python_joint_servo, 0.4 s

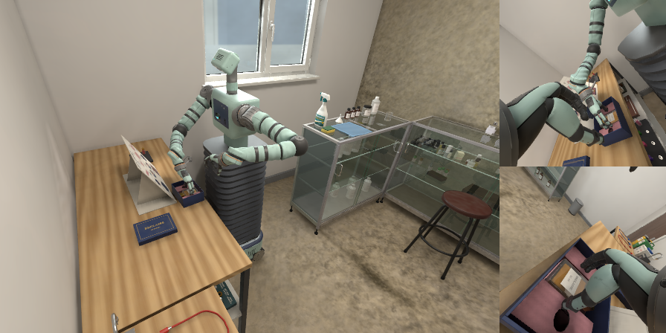R joints 52 4 -62 75 81 -67 -9, 359 168 46, -1 2 -100, -6 100 2, 64, tips 13 1 105, 18 77 105, 3 78 105. L joints -32 80 24 126 148 -63 -50, 277 309 232, 11 -32 -94, -31 89 -34, 33, tips 12 0 104, 16 -27 85, 1 -64 103. Torso joints 350. Base. Camera 698 1247 864, -48 -71 -51, -84 54 5
right.servo_j([0.914, 0.070, -1.087, 1.301, 1.417, -1.164, -0.158])
right.gripper.move(0.064)
right.move_thumb(0.013, 0.001, 0.105)
right.move_index(0.018, 0.077, 0.105)
right.move_middle(0.003, 0.078, 0.105)
left.servo_j([-0.556, 1.393, 0.417, 2.201, 2.582, -1.101, -0.874])
left.gripper.move(0.033)
left.move_thumb(0.012, 0.000, 0.104)
left.move_index(0.016, -0.027, 0.085)
left.move_middle(0.001, -0.064, 0.103)
torso.move(0.350)
base.move(0.000, 0.000, 0.000)

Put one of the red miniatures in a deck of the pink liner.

right.servo_j([0.976, 0.103, -1.067, 1.400, 1.462, -1.241, -0.042])
right.move_thumb(0.013, 0.002, 0.105)
right.move_index(0.018, 0.078, 0.105)
left.move_thumb(0.013, 0.000, 0.105)
left.move_middle(0.001, -0.063, 0.103)
